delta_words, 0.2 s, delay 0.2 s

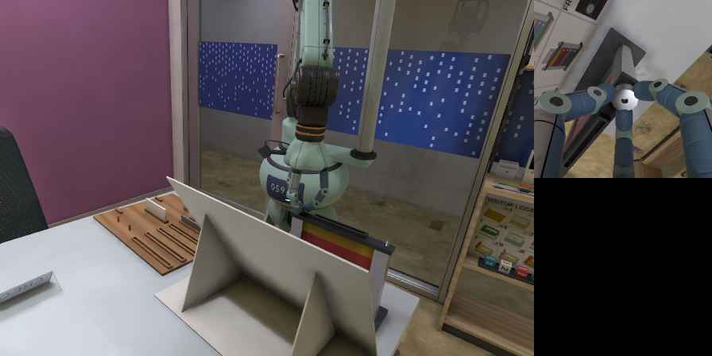R 96 291 642, 0 100 0, 56 0 83, 19, tips 0 -17 146, 18 10 146, -13 9 146. Base. Camera 491, 2 34 94, 100 -7 0

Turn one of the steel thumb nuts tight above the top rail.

R up 1 cw 51 close 15t500522488i474486483m522484483
